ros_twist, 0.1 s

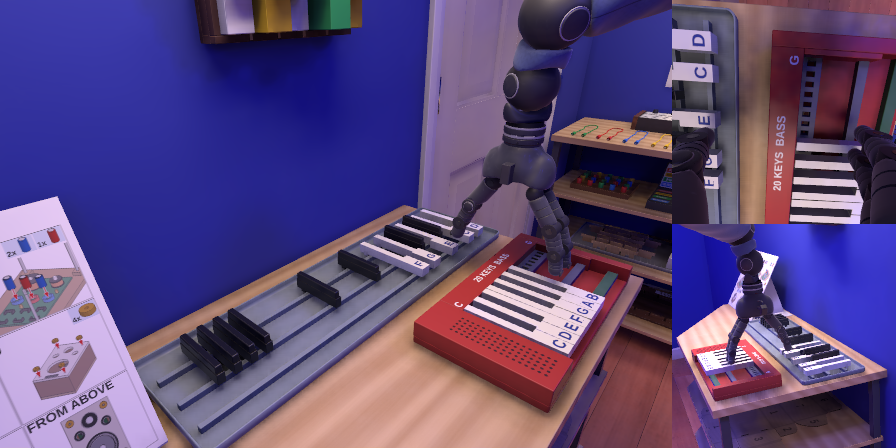R 728 -309 75, 0 0 -100, -100 -5 0, 152, tips 0 -92 176, 15 91 178, -15 89 179. Base. Camera 442 356 438, 66 -61 -43, -69 -72 -3

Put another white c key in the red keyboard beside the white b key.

twist: {linear: {x: 0.151, y: -0.091, z: 0.008}, angular: {x: 0.01, y: -0.01, z: 0.05}}
gripper: {position: 0.152}
thumb: {thumb_x: 0.000, thumb_y: 0.000, thumb_z: 0.000}
index: {index_x: 0.000, index_y: 0.000, index_z: 0.000}
middle: {middle_x: 0.000, middle_y: 0.000, middle_z: 0.000}
cmd_vel: {linear: {x: 0.000, y: 0.000}, angular: {z: 0.00}}
